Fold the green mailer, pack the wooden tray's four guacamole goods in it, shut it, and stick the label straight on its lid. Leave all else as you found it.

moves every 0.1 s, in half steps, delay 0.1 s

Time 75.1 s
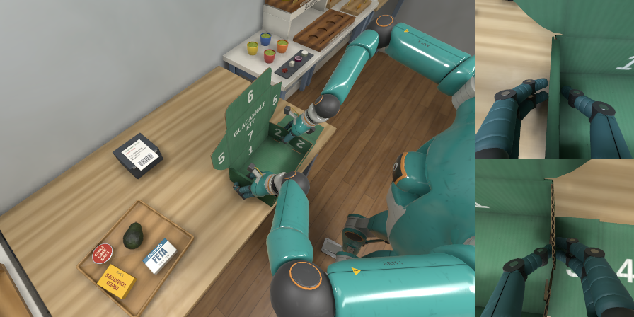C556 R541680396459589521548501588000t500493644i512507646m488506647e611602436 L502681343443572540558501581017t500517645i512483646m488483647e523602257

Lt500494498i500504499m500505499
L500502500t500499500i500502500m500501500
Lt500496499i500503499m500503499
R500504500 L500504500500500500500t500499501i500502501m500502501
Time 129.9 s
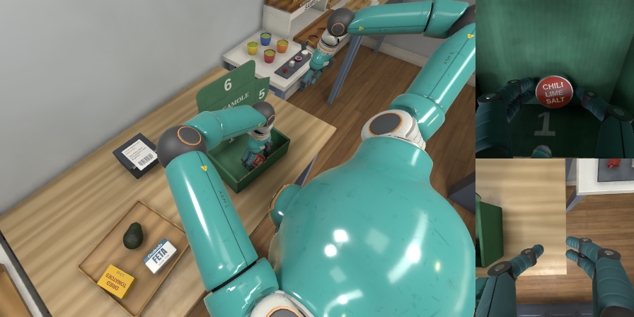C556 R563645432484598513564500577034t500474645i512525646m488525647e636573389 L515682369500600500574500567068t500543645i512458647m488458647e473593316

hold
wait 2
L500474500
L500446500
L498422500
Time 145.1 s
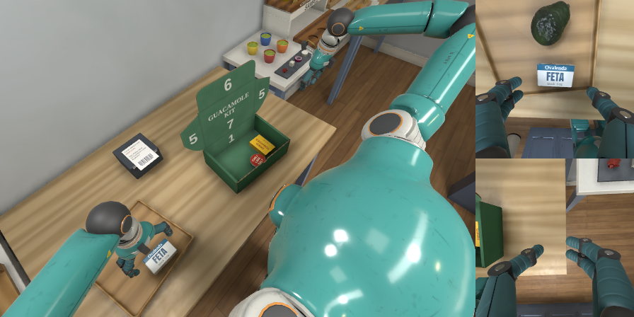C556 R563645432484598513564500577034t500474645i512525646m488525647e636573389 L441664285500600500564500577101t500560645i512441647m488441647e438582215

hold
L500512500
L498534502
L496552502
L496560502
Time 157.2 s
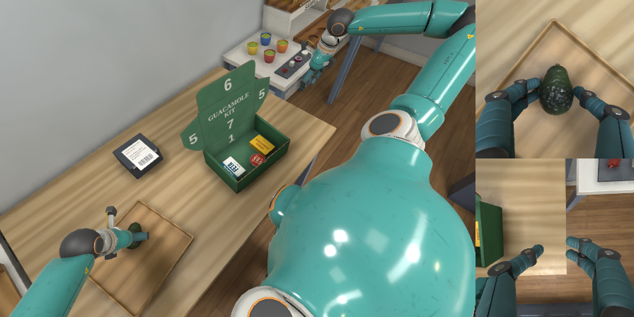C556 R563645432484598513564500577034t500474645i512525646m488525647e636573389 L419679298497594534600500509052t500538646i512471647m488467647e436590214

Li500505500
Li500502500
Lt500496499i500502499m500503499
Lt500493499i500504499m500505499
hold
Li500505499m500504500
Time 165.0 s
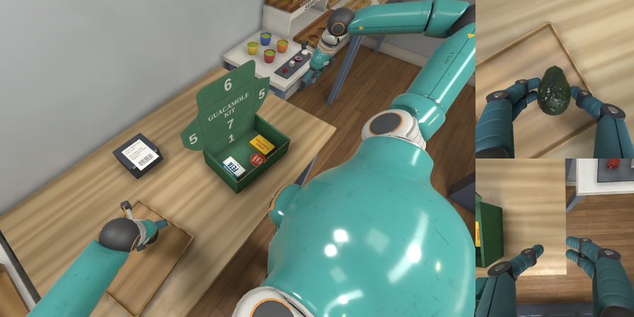C556 R563645432484598514564500577034t500474645i512525646m488525647e636573389 L433672300485594531591500542046t500532646i512471647m488466647e436587214

L526446524498498498500
L553460549496494496500
L577470573491492495500e472480605
L591474588491490495500e474476633
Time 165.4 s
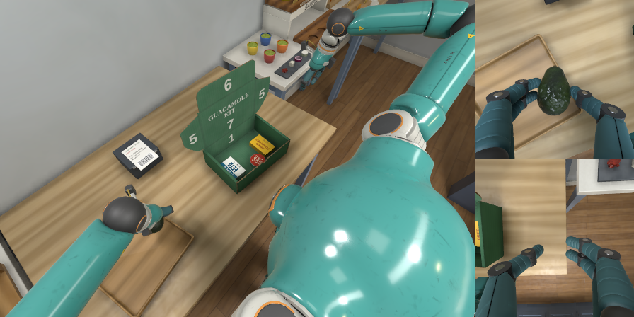C556 R563645432484598514564500577034t500474645i512525646m488525647e636573389 L443661310486595527589500546046t500532646i512471647m488466647e434582225

L597476591491488495500e486480648
L599474593491488495500e500482653
L597476593493490495500e516480647
L593482594496490496500e532484644
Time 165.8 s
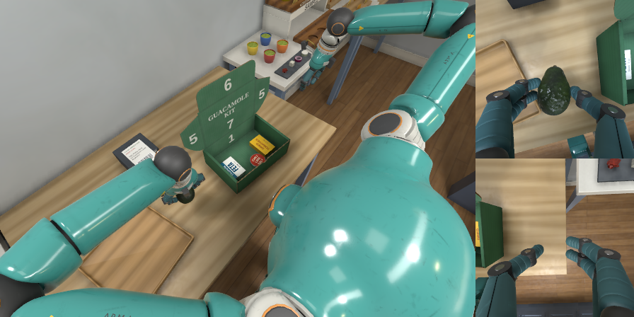C556 R563645432484598514564500577034t500474645i512525646m488525647e636573389 L464655330487597520585500553046t500532646i512471647m488466647e434578258

L583488591498490498500e540490629
L573494588502492500500
L567498588504492504500
L563502591507490505500
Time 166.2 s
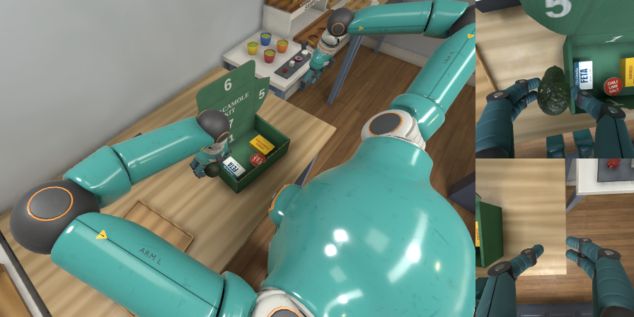C556 R563645432484598514564500577034t500474645i512525646m488525647e636573389 L481654350485597519581501559046t500532646i512471647m488466647e444577284

L561502591509490505500
L561502589509492505500e566504582
L561502589509492505500e574504577
L556508585508492503500
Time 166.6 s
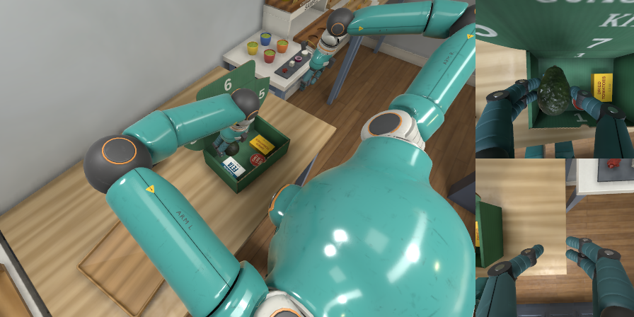C556 R563645432484598513564500577034t500474645i512525646m488525647e636573389 L494654370479595523576501565046t500532646i512471647m488466647e459579303

L544528566506494503500
L528554542504496502500
L510570519
L502576504
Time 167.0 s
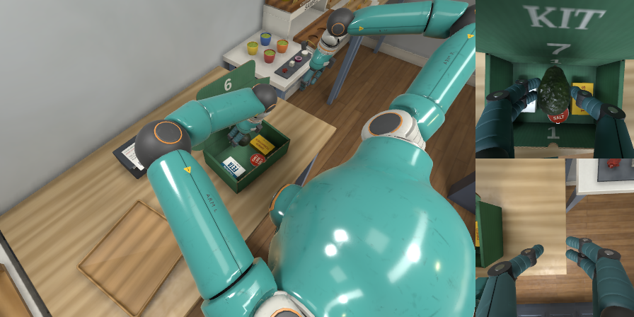C556 R563645432484598513564500577034t500474645i512525646m488525647e636573389 L501664380477594525574500568046t500532646i512471647m488466647e468586312

L500570498
L500558500
L500544500
L500534498
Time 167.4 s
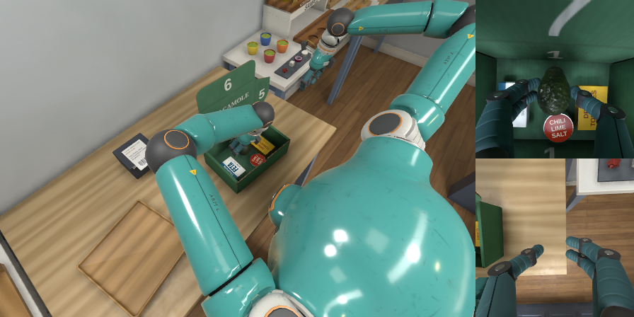C556 R563645432484598513564500577034t500474645i512525646m488525647e636573389 L501678380477594525574500567046t500532646i512471647m488466647e468594314

L500518500
hold
hold
hold
Lt500496499i500503499m500503499
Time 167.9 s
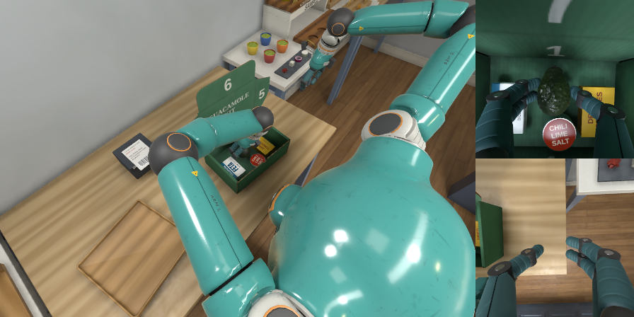C556 R563645432484598513564500577034t500474645i512525646m488525647e636573389 L501680380477594526574500567047t500532645i512471647m488466646e469595314

Lt500501500i500501500m500501500
Lt500502500i500498500m500498500
Lt500503500i500497500m500497500
Lt500503500i500496500m500496500
Lt500507500i500491500m500493500
Lt500506500m500496500
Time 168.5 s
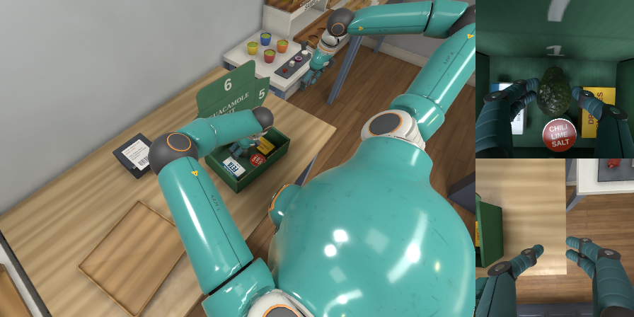C556 R563645432484598513564500577034t500474645i512525646m488525647e636573389 L501680380477594526574500567055t500536645i512466647m488462647e469596314

Lt500504500m500499500
hold
Li500499500
L500486500
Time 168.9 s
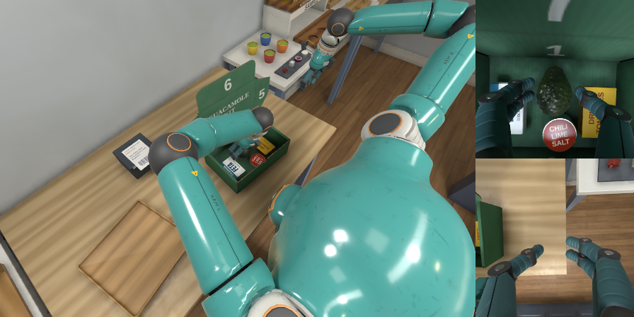C556 R563645432484598513564500577034t500474645i512525646m488525647e636573389 L501680380477594526574500567062t500540645i512461647m488460647e469596314

L500458500
L500430500
L500412498
L500410498
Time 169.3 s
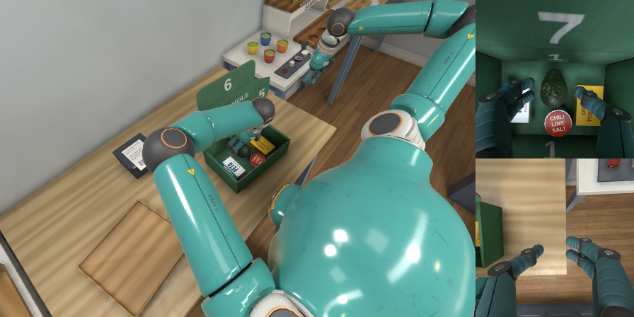C556 R563645432484598513564500577034t500474645i512525646m488525647e636573389 L501669380477594526574500567062t500540645i512461647m488460647e468591313

L498422500
L500448500e505466493
L500476502
hold
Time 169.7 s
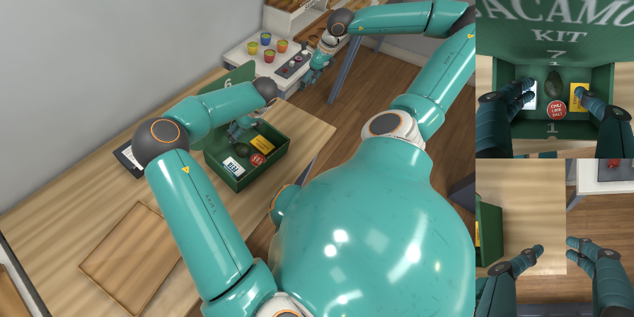C556 R563645432484598513564500577034t500474645i512525646m488525647e636573389 L501654380477594526574500567062t500540645i512461647m488460647e468580310

hold
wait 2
B499500500
B493496497
B482490492
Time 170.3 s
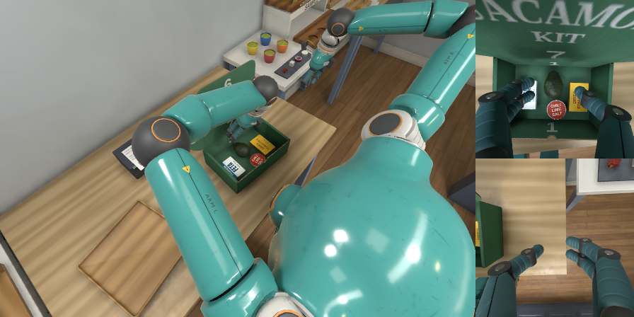C556 R564645432485598513565500576034t500474645i512525646m488525647e637573388 L502655380478594526574499567062t500540645i512461647m488460647e469581310

B469484487
L510496497500500502500 B459478483
B451474480
B447472478
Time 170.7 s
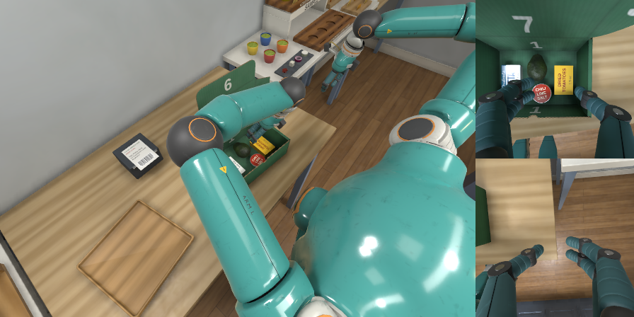C556 R590645427485598514568500573034t500474645i512525646m488525647e661573380 L525654379478594527577500563062t500540645i512461647m488460647e489580310

B448473478
B452475479
B459478482
B468483486
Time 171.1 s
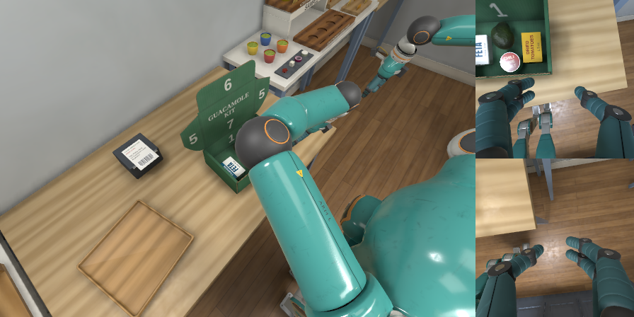C556 R624645419486598515573500569034t500474645i512525646m488525647e690573368 L556654375480594528581500558062t500540645i512461647m488460647e515580309

B480490492
hold
hold
hold
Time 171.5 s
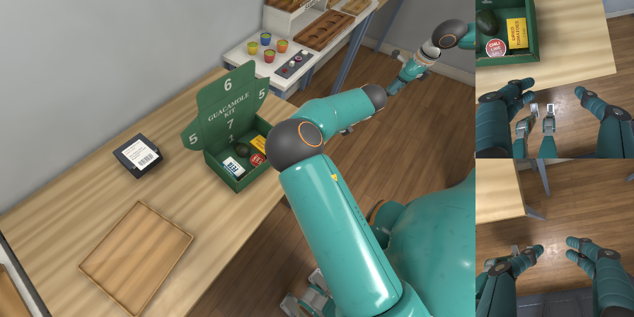C556 R631645417486598515574500568034t500474645i512525646m488525647e697573365 L562654374480594528582500557062t500540645i512461647m488460647e521580309

hold
hold
hold
hold
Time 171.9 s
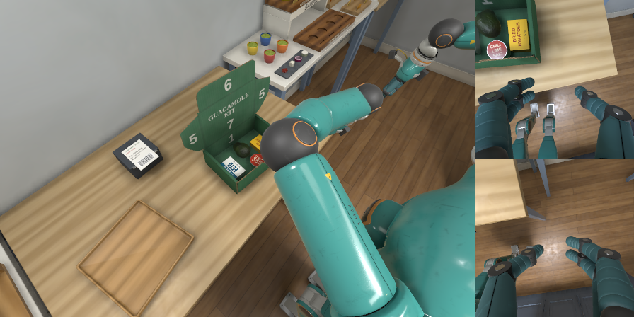C556 R631645417486598515574500568034t500474645i512525646m488525647e697573365 L562654374480594528582500557062t500540645i512461647m488460647e520580309

hold
hold
hold
R474494496500492498500t500499500m500499500 L475492488496506500500t500495500i500505500m500505500
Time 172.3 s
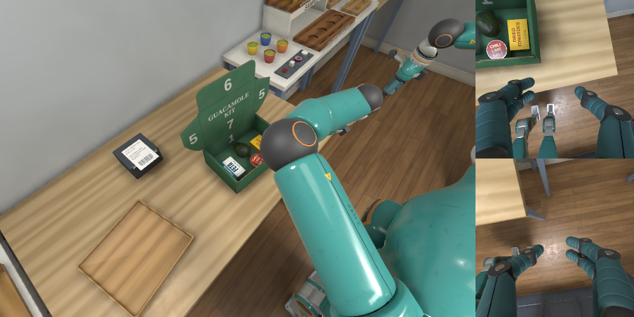C556 R630645417486598515574500568034t500474645i512525646m488525647e697573365 L562655374480594528582500557062t500540645i512461647m488460647e520580309

R441486493499484494500t500504499i500497499m500496499 L444484477494510501500t500488500i500512500m500512500
R409480489499476492500t500502500i500498500m500498500 L414476464490516499500t500488500i500512500m500512500
R388474486499470490500t500505499i500497499m500496499 L395470456486520497500t500488500i500512500m500512500
R380472485497466490500t500500501i500499501m500500501 L387466452486522497500t500497499i500503499m500502499
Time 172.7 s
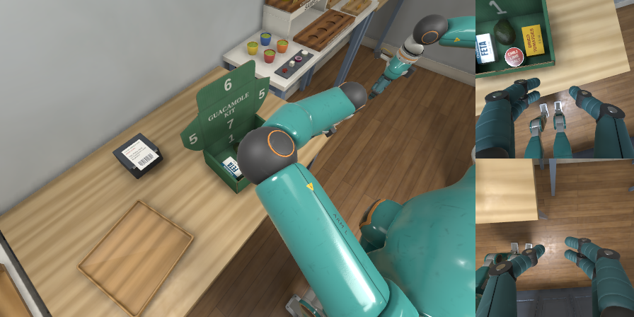C556 R613641415489599512561497579029t500477645i512523646m488522646e688584379 L545650366484596523588503548039t500528646i512472647m488472647e506578299

R376472484497466490500t500504499i500497499m500496499 L385466451486524499500t500494499i500505499m500505499
R376472484497466490500t500498501i500500501m500501500e368548571 L385466451486524499500t500499500i500501500m500501500
R374472484497464490500 L383466451486524497500t500496500i500503500m500504500
R376472482495464492500 L385466451486524497500t500500501m500502501
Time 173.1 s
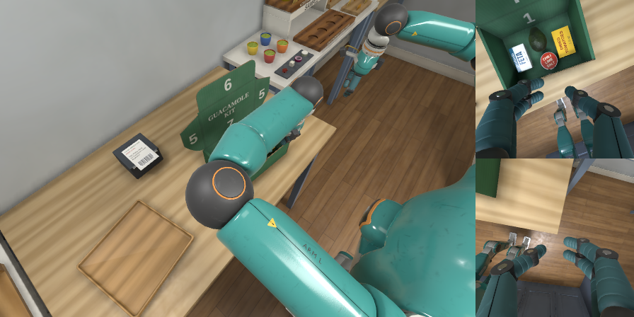C556 R586634412494600507538496592028t500477645i512522646m488522646e660596396 L520642355489598516595505531032t500524645i512476646m488475646e490577281

R376476482495464492500e363490519 L385468449486524497500t500498500m500502500e461496427
R376474486495462494500e372466502 L387466450488524497500t500501500
R378472489498458498500e378460489 L385466451487524495500
R380474505501446508500e398470481 L383466453489526495500
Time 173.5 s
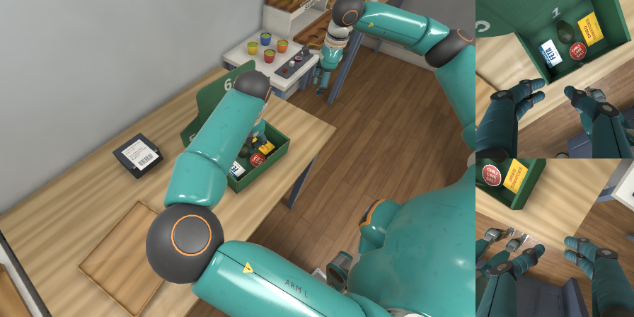C556 R559629408497600502509498600030t500476645i512523647m488522646e631591397 L495635344495600507599504513030t500524645i512477646m488477646e482577267

R384476523506432520500e416486482 L384464461492530497500
R395484536513424527500e440500486 L391468490502548502500
R408488545519424530500 L400470525513568507500
R426486545521434530500 L421472558523578514500
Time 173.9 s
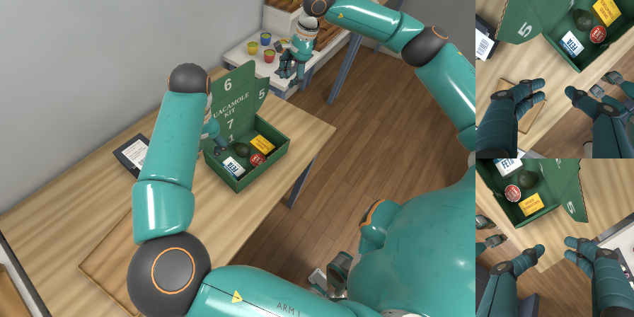C556 R537624414482598504464490593030t500476645i512523647m488522646e618589394 L474628340498600508599503485030t500524645i512477646m488477646e480578261

R443494537518448524500 L443482578530578517500
R470496521511470513500 L459486576530568521500
R491500507 L472488563526554520500
L485494536515532513500
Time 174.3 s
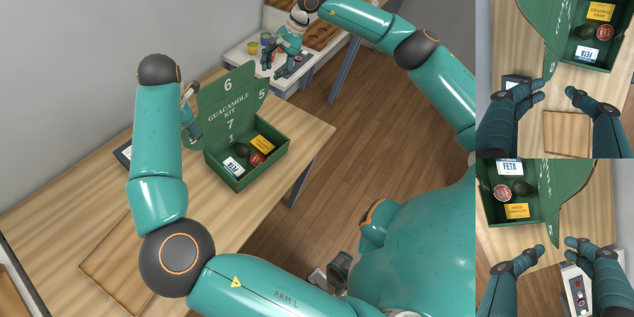C556 R527623420467594507439474575030t500476645i512523647m488522646e613590392 L461624357496595532573524436030t500525645i512477646m488477646e481583268

R502500502500500502500 L497498512
hold
R500500500
hold
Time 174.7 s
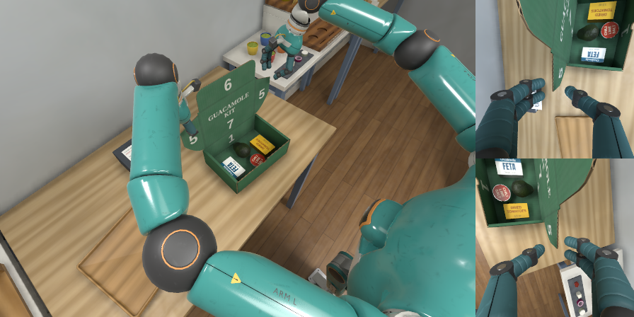C556 R527623420466594507439473575030t500476645i512523647m488522646e613591393 L461624359496594534569527433030t500525645i512477646m488477646e481583268

hold
hold
L500500500
R500498500
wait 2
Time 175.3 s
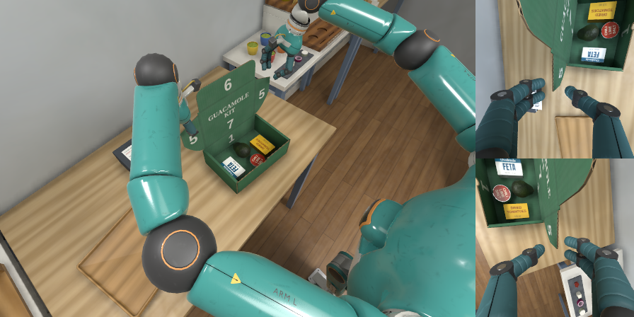C556 R527622420466594507440473575030t500476645i512523647m488522646e613591393 L461624359496594534570527433030t500525645i512477646m488477646e481583268

hold
R494518501 L499518506
R486536503500502500500 L497536512
R484546505 L497546514
R484540503 L497540514
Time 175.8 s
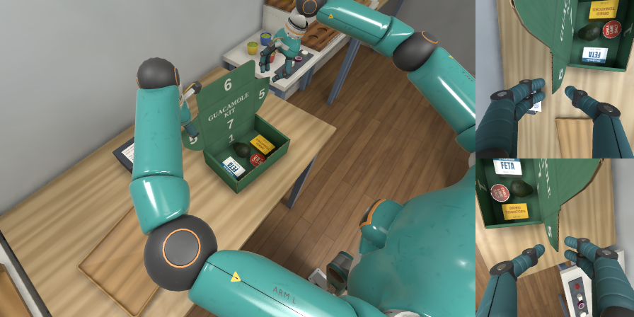C556 R525627421467594507440473575030t500476645i512523647m488522646e612593393 L460629360496594534570527433030t500525645i512477646m488477646e481586270

R492526501 L499524510
R498508500
L500500500
Rt500504500i500495500m500497500 Lt500496500i500503500m500504500
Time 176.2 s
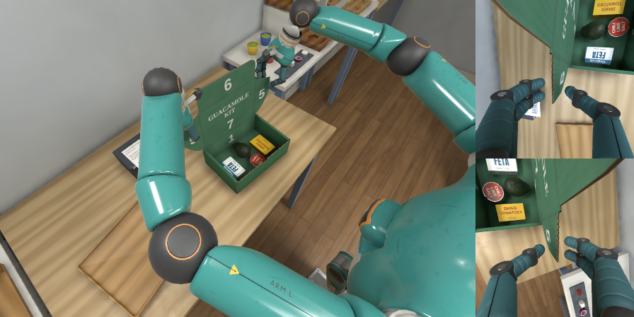C556 R523632421467594507440473575030t500476645i512523647m488522646e611595393 L460633362496594534569527433030t500525645i512477646m488477646e481587271

Rt500505500m500496500 Li500504500
Rt500505500i500495500m500496500 Lt500496500m500504500
Rt500505500i500494500m500496500 Lt500496500i500504500m500504500
Rt500505500i500495500m500496500 Lt500496500i500504500m500504500
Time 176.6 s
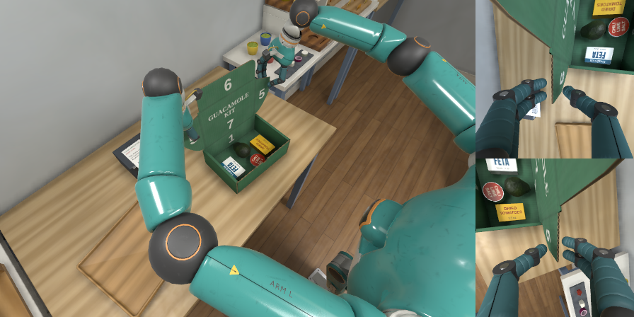C556 R523632421467594507440473575021t500481645i512518647m488519646e611595393 L460633362496594534570527433022t500521645i512481646m488481646e481588271

Rt500505500i500494500m500496500 Lt500496500i500504500m500504500
Rt500505500i500494500m500496500 Lt500496500i500504500m500504500
Rt500505500i500494500m500496500 Lt500496500i500504500m500504500
Rt500505500i500494500m500496500 Lt500496500i500504500m500505500
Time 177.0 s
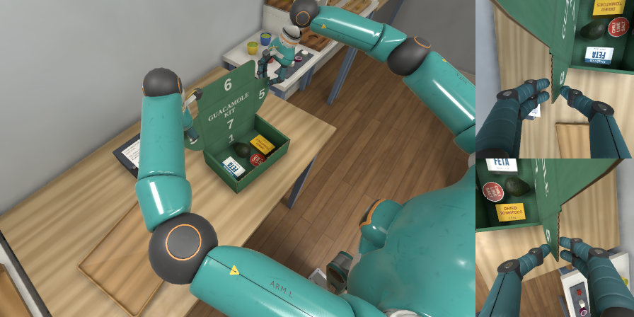C556 R523632421467594507440473575009t500486645i512511647m488515646e611595393 L460633362496594534570527433013t500516645i512485646m488485646e481588271

Rt500505500i500494499m500496500 Lt500496500i500504500m500505500
Rt500505500i500495499m500496500 Lt500496500i500504500m500505500
Rt500500499i500499499m500496500 Lt500496500i500504500m500505500
Rt500499499m500496500 Lt500496500i500504500m500505500
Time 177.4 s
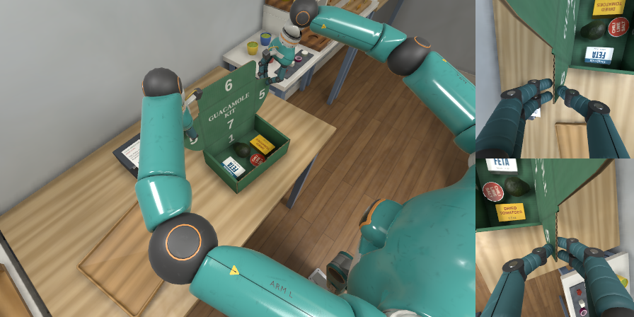C556 R524632421467594507440473575001t500491646i512508647m488510646e611595393 L460633362496594534570527433004t500511645i512490646m488491647e481588271

Rm500495500 Lt500501500i500504500m500505500
Rm500495500 Lt500501500i500504500m500500499
Rt500509496i500493497m500495497 Lt500495498i500502499m500504498
Rt500518491i500486494m500490494 Lt500484493i500508496m500510495
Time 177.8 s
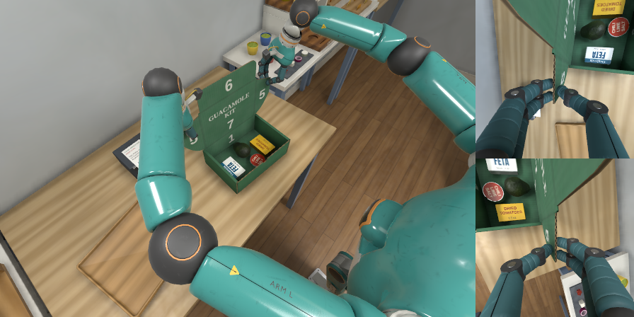C556 R524632421467594507440473575000t500489645i512507646m488506647e611595393 L460633362496594534570527433001t500511646i512493647m488493646e481587271

Rt500524487i500482491m500485491 Lt500476487i500514492m500516492
Lt500476486i500516491m500518491
Rt500521488m500484492 Lt500478487
Lm500519491
Ri500482491 Li500516492
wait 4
L498500500
hold
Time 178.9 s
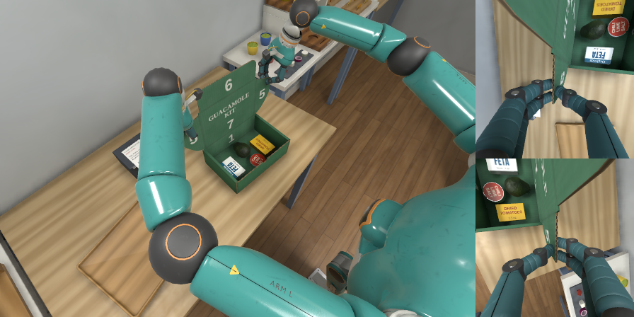C556 R523632421467594507440473575000t500492644i512507646m488506646e611595393 L460633362496594534569527433000t500508644i512494646m488494646e481588271

hold
R502498500
hold
R504498496502510500500 L506498495502490502500
R511500489504528502500 L513498489502472502500
R514498477500550500500 L522498482500450498500
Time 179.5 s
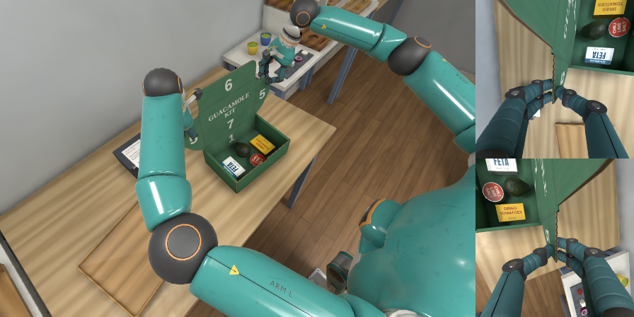C556 R524632421467594510445472579000t500492644i512506646m488507646e613595393 L460633362493594534573528438000t500508644i512494646m488494646e480587269

R515498466492572497500 L533500483495428490500
R510498461484588496500 L539500486494414482500e513470513
R502498456480596498500t500520489i500484492m500482490 L546500494496404478500t500479488m500520489
R495498448480600504500 L550500501500400476500
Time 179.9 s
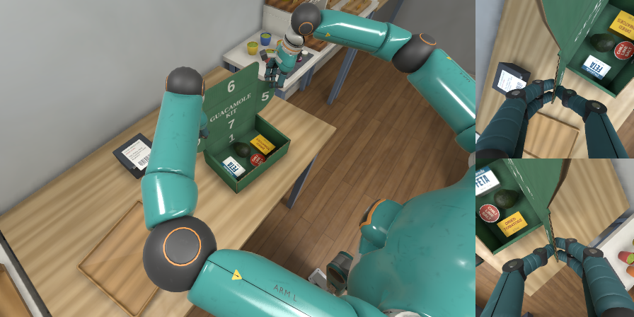C556 R527632414477596518495481598000t500492644i512505646m488508646e611593392 L467633358484596524597520485000t500508644i512495645m488493647e482581270

R489500445483600510500 L555502507508400477500
R489504447488594517500 L555504507516406482500
R489508451494582523500 L553508505521416490500
R496510454500566526500 L546512500526432498500
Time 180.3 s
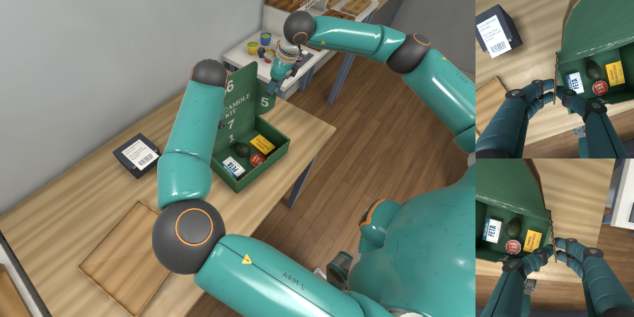C556 R526633403482596521562495578000t500492644i512505646m488507645e609593391 L477634358481596520584505554000t500508645i512494645m488494646e484579272

R502512460509548527500 L539516492527452506500
R513518465517530527500 L535520485525470514500m500517491
R521524468523512526500 L532526477526488520500
R525530469525502526500 L529532471528498523500
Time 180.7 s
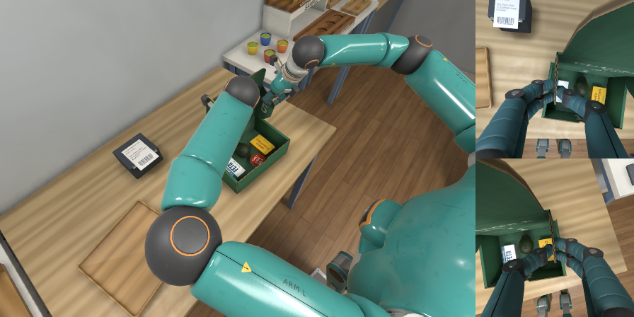C556 R527636396472589536583503556000t500492644i512505646m488506645e615596394 L485637356467589530563497578000t500508645i512494645m488494646e482578267

R527536469527500528500m500484492 L529540467529500525500e487508473
R525538471529500527500 L527544469529500525500e491514487
R524538474529500527500 L524544474528500523500
R518538478527500526500 L520542478526500524500
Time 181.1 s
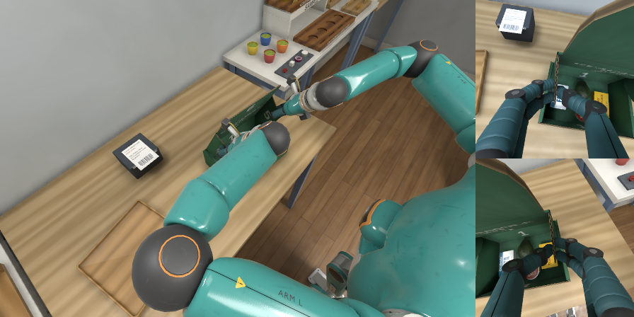C556 R532643390458575551582507556000t500492644i512505646m488506645e621600396 L490644351452575546564493577000t500508645i512494645m488494646e480579263

R516538480524498524500 L516544482526500522500
R513530485520498520500 L513538487522500518500
R507522489513500515500 L509528491515500515500
R501512494509500509500 L504518496509500509500
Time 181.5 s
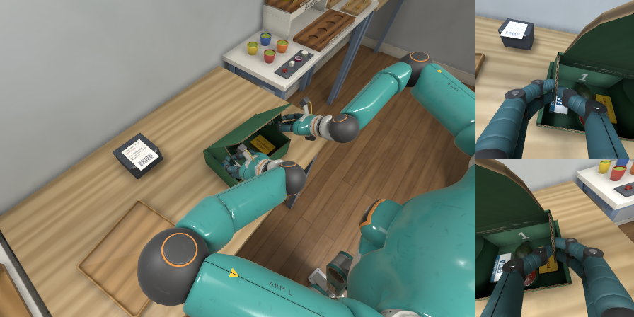C556 R536651386446555564580511559000t500492644i512505646m488506645e623611397 L494652347441555560566489575000t500508645i512494645m488494646e479590266

L502510498
hold
R500498500
hold
Rt500511495i500491496m500492497
Rt500501500i500499500m500499500
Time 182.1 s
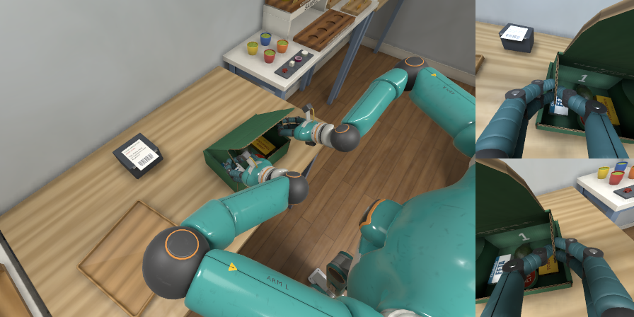C556 R536653386445552565580511559000t500491645i512507646m488507646e623612397 L494653347440551561566488574000t500508645i512494645m488494646e479591267

Rt500499500i500501500m500501500
Rt500497500i500502500m500503500
Rt500496499i500503499m500503499
Rt500494500i500507500m500506500
Ri500508499m500506500
Ri500507500m500506500
